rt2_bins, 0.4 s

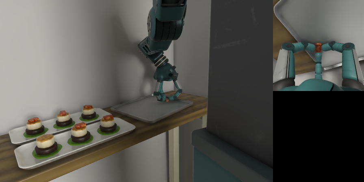R 484 -163 5, 0 0 -100, 58 82 0, 19, tips 0 -19 136, 16 9 136, -14 8 136. Base. Camera -237 245 255, 91 -35 -24, -37 -93 -5

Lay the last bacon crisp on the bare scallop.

0 125 133 162 128 130 142 228 128 128 128 128 128 128 128 128 128 128 128 128
